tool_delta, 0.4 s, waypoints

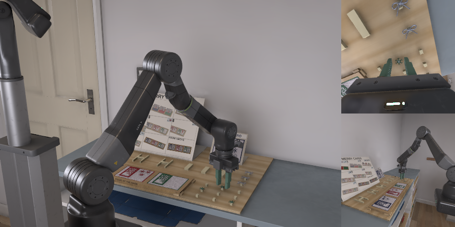R 196 722 1369, 0 100 0, 68 0 -73, 34. Base. Camera 756, 0 30 95, 100 2 0

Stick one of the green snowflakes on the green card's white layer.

R499501503500500500486 B500500500
